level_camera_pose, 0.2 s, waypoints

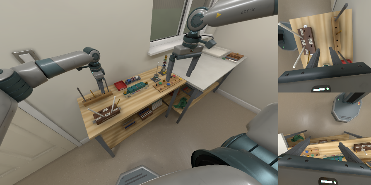R 224 305 442, 0 100 0, -95 0 -33, 128. L -279 469 510, -5 100 -3, -57 -1 82, 42. Camera 630, 0 70 71, 100 0 0
R556576360500600500405500467128 L430617377495600497443499582042

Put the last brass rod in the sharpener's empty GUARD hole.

L415617382506600505442499582042
